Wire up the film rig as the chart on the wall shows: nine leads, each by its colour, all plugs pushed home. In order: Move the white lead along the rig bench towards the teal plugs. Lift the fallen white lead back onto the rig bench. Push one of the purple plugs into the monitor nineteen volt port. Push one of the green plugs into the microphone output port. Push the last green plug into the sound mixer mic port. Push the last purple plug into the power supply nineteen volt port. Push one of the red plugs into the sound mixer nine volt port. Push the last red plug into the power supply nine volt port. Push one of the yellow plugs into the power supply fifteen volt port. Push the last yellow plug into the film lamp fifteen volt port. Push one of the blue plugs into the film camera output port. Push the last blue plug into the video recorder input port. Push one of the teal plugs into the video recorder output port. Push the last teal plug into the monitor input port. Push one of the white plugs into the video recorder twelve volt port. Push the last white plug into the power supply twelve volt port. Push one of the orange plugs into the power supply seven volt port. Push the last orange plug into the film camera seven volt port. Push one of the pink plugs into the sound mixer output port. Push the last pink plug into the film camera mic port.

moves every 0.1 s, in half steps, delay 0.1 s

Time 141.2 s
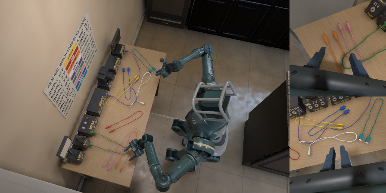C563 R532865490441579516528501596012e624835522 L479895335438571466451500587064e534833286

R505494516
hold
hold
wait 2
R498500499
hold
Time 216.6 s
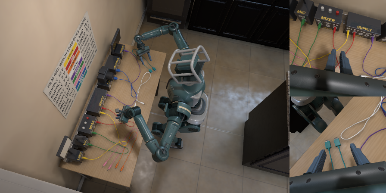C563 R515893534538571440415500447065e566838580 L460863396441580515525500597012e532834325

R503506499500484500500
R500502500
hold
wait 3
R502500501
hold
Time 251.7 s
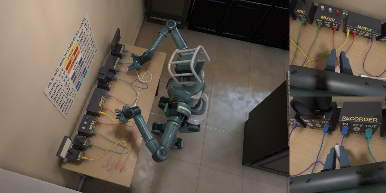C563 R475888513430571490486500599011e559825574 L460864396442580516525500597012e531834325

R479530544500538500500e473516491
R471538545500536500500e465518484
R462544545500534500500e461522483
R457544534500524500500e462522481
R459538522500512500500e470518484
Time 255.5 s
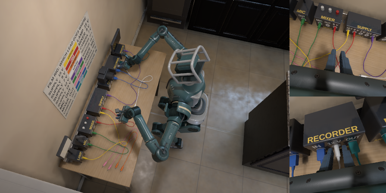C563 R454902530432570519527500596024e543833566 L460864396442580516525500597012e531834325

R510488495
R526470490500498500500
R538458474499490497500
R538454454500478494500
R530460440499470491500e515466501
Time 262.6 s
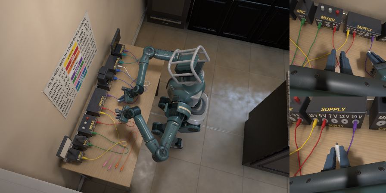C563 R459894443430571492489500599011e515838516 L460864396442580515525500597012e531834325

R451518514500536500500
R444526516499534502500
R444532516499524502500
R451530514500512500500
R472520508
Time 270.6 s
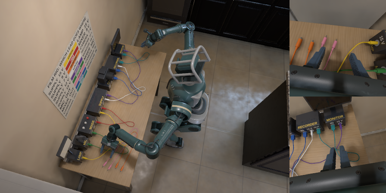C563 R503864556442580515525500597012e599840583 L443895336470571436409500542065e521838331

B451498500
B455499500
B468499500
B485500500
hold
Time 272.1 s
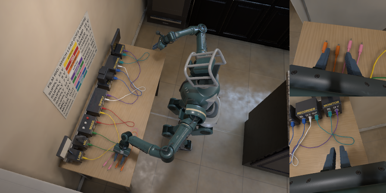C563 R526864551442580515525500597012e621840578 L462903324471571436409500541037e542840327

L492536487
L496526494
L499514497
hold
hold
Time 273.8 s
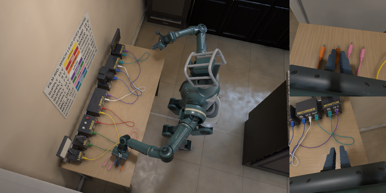C563 R526864551442580515526500597012e621840578 L460903320471570435409500542011e541841328

L496410551500518500500e510476495
L494420570500524500500e504474501
L492434584500530500500e499482504
L489444591500532500500e494486506
L489458597500534500500e488484511
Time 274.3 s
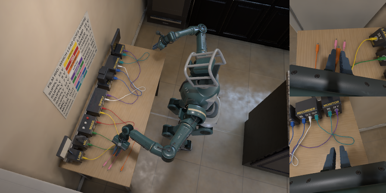C563 R526864551442580515526500597012e621840578 L458882337457571443420500560011e544836327

L490472602500536500500e485484514
L491482604500538500500e482484517
L489490604500538500500e479486520
L489498604500536500500e475486524
L491502604500536500500e475488525
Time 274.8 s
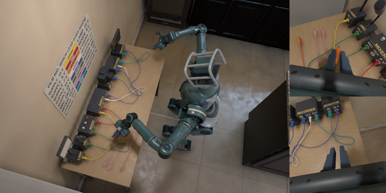C563 R526864551442580515526500597012e621839578 L455876361443571458441500581011e539832331

L494502603500536500500e474488527
L494502603500538500500
L491502604500538500500
L491506604500536500500
L493512605500536500500e471490537
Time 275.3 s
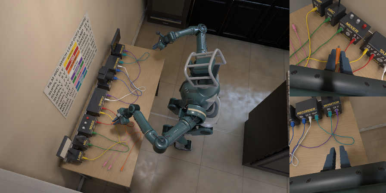C563 R526864551442580515526500597012e621840578 L453877392432571482474500597011e532829338

L493520605500538500500
L494532603500536500500
L495546599502534501500
L492554594502534501500
L488560589500532500500e467522550
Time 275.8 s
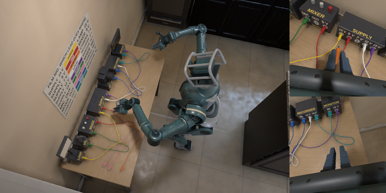C563 R526864551442580515526500597012e621840578 L451885419429571505507500600011e523829350

L475564578500526500500e467524557
L464566566500520500500e472526554
L457554543500512500500
L459538522
L475520506
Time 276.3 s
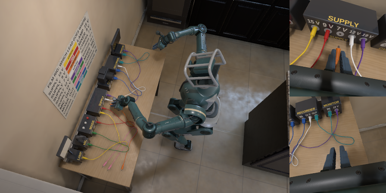C563 R526864551442580515526500597012e621840578 L443901436432571517525500597011e515836363

L491506501
hold
hold
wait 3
L499500497
hold
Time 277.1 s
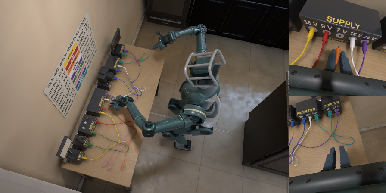C563 R526864551442580515525500597012e621840578 L441902436432571517525500597011e514838366

hold
hold
L487500502500502500500
L475502505500504500500
L468502508
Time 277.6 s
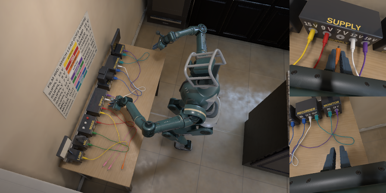C563 R526864551442580515526500597012e621840578 L439902436432571518526500597011e514838366

L468500508
L477500507
L484500503
L484500503
L484498505501500503500
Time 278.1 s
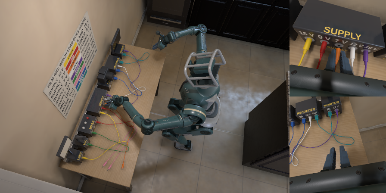C563 R526864551442580515526500597012e621840578 L432903438432571519527500596011e513839370

L489500503
hold
hold
L487500502
L482500505e498496512
L479498506501500504500
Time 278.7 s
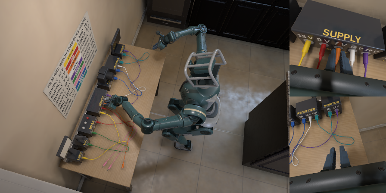C563 R526864551442580515525500597012e621840578 L431903438432571519526500596011e512840372

L480498504
L480498504
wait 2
L484500503
L489500501
L496500499501502503500
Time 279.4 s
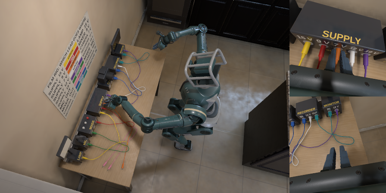C563 R526864551442580515525500597012e621839578 L430903439432571518526500596011e512839373

L501500498
L503500499500500500500
hold
hold
L503500499500500500513
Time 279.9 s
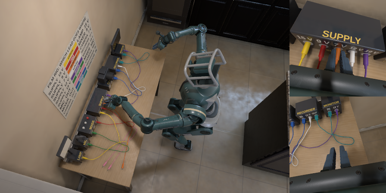C563 R526864551442580515526500597012e621839578 L430903439432570519527500596011e512839372

hold
hold
hold
L503496499
L517482493
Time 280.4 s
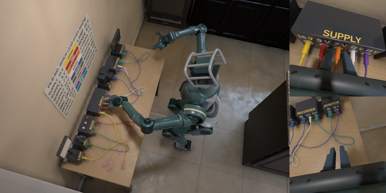C563 R526864551442580515525500597012e621839578 L431903438432570519527500596024e512839372

L537464483500496500500
L551454460500488500500
L556456438501478498500e526466441
L548470423501470498500
L536486417500464500540
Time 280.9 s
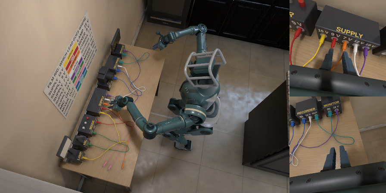C563 R526864551442580515525500597012e621839578 L442893429430571512516500599024e516834362

L525498416500462500500
L521502416500462500500
L520502418499462497500e514498475
L520504418499462497500e517494474
L522504419500462500500
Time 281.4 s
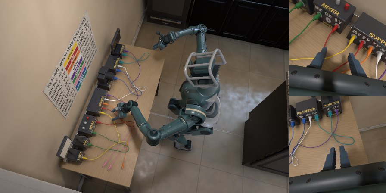C563 R526864551442580515525500597012e621840578 L448892409430571490486500599057e521833351

L522504419500462500500
L522504419500462500500
L522504419500462500500
L524504420500462500500
L524502421501462498500e515502480
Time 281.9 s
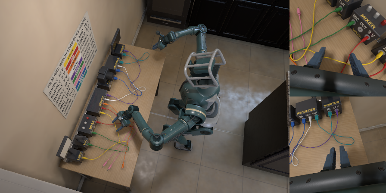C563 R526864551442580515525500597012e621840578 L455893385438570465450499587064e526834344

L524502421499462497500e518496478
L524502421498464499500
L526504420500464500500
L525502422500462500500
L525502422500462500500
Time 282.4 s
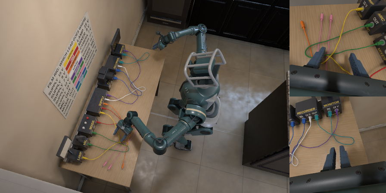C563 R526864551442580515525500597012e621840578 L461894364454571446424500565064e531835338

L525504422500462500500
L525504422500462500500
L525502424500462500500
L527502425500464500500e515500486
L526502426500464500500
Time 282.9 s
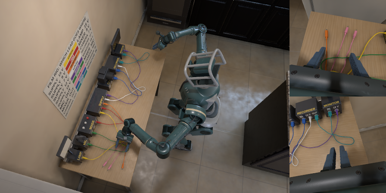C563 R526864551442580515525500597012e621840578 L468894346473571435408500538064e536837332

L524502434500468500500
L519504447501474498500
L512502468500484500500
hold
hold
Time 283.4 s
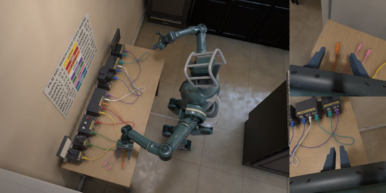C563 R526864551442580515525500597012e621839578 L473895330491571430401500513064e540838329

hold
hold
hold
L497500501
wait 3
L498514487500500500462
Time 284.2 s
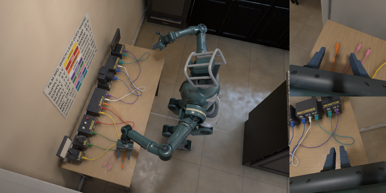C563 R526864551442580515526500597012e621839578 L473895331490571430401500513064e539838329

L494530473500502500500
L492544461
L490550459500504500500
L493550464
L496546473
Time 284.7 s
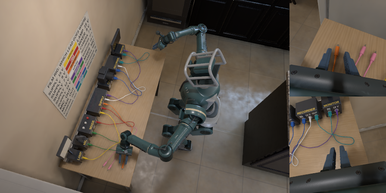C563 R526864551442580515525500597012e621839578 L471904323489571430401500515029e540841329

L497536484
L498526493
L499514497
hold
hold
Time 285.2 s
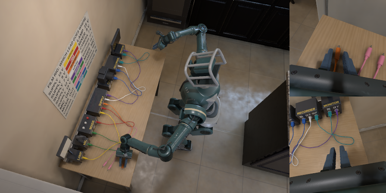C563 R526864551442580515526500597012e621839578 L471910320489570430401500515027e540843329

L501506498
L499502497503500499473
hold
L499502497
hold
hold
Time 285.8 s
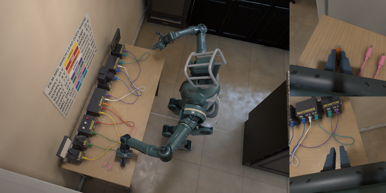C563 R526864551442580515526500597012e621839578 L471910320490571430401501515012e540843329

hold
L501496498
L500472500
L499442504500502500500
L500416519500506500500
L499404535500510500500e513472494
L497406556498518499500
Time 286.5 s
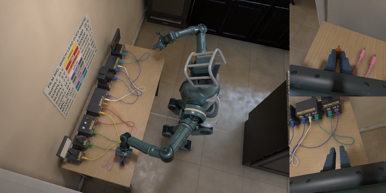C563 R526864551442580515526500597012e621839578 L471900321488571431402500517011e542841327

L494418576498522499500
L494434590500526500500
L493446599500530500500
L491460604500532500500
L491474611500532500500e472474529
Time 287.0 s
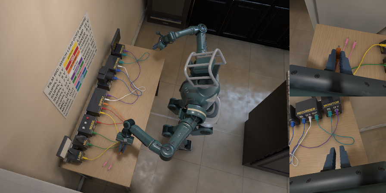C563 R526864551442580515526500597012e621839578 L469880341473571435408500538011e541834329

L493488613500532500500e467472536
L492494615500534500500
L492502615500534500500
L491502617500534500500
L491502617500534500500
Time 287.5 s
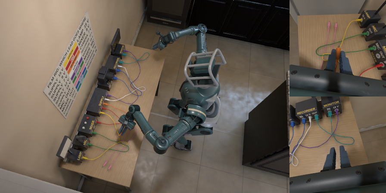C563 R526864551442580515526500597012e621840578 L467876371455571445423500564011e532829339

L491502617500536500500e463486555
L494502616500536500500e467484557
L494502616500534500500e468486559
L493502618500534500500e469490562
L493500618500534500500e471494564
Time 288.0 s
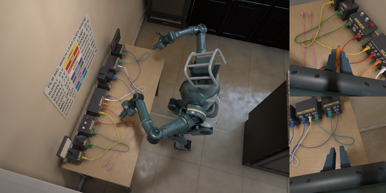C563 R526864551442580515526500597012e621839578 L464877402440570462447501585011e522825353

L495500618502534501500e475496563
L495502618502534501500e479496565
L495502618500536500500
L495502618500536500500
L495508618500534500500
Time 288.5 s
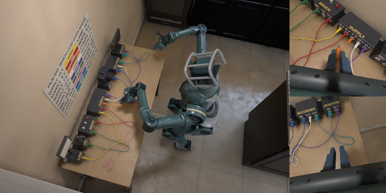C563 R526864551442580515526500597012e621840578 L463877434431571482476501597011e515824371

L496516616502534501500
L497528613502534501500e489516566
L496540608500532500500e492522565
L494552603500530500500e493532567
L490562596500528500500e495540566
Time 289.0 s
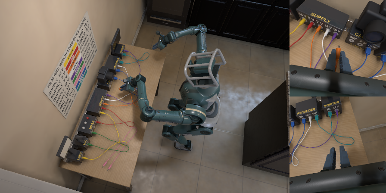C563 R526864551442580515526500597012e621839578 L461883464430571504506500600011e512828390

L477568583502524501500
L464570570502518501500
L457560549501510503500
L458544526499504502500
L472522508
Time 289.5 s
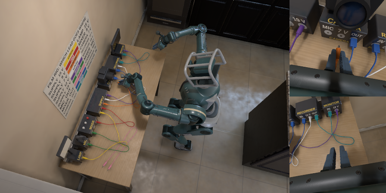C563 R526864551442580515526500597012e621839578 L456898484432571517524500597011e512840406

L487508500
hold
hold
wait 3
L501500498
hold
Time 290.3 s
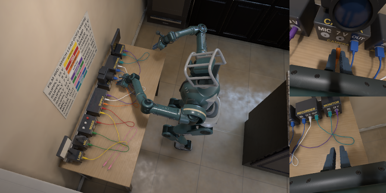C563 R526864551442580515526500597012e621839578 L451903486431571517525500597011e512843408

hold
hold
L491498501
L482500503500502500500
L482500505
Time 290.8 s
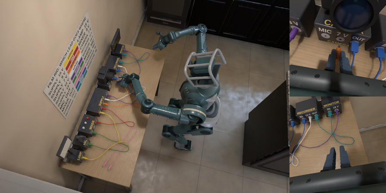C563 R526864551442580515526500597012e621839578 L450902486431571517525500597011e512843408

L482500505
L484500505
L485502506
L484500505
L484500503
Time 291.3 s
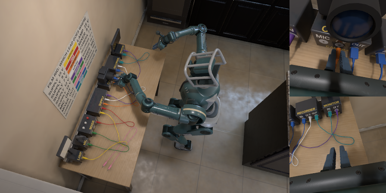C563 R526864551442580515526500597012e621839578 L446903487432571518526500597011e513845411

L487498502
hold
hold
L487498502503500503500
L480498504503500505500
L475498505
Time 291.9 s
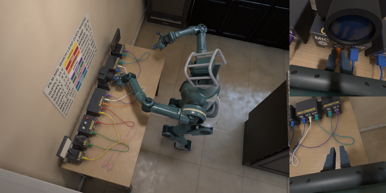C563 R526864551442580515525500597012e621839578 L445903488432571518526500597011e513845412

L473498506
L478498503503500505500
hold
hold
hold
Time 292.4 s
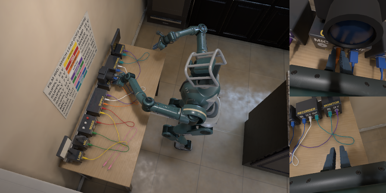C563 R526863551442580515525500597012e621839578 L443903488432571518526500597011e514846413

hold
L485498501
L489500501501500504500
L496500499501500503500
L501500496
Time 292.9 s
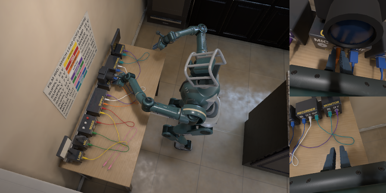C563 R526864551442580515526500597012e621839578 L443903488432571518526500597011e513846413

L503500497
hold
hold
L503500497498500499514
hold
L503500499
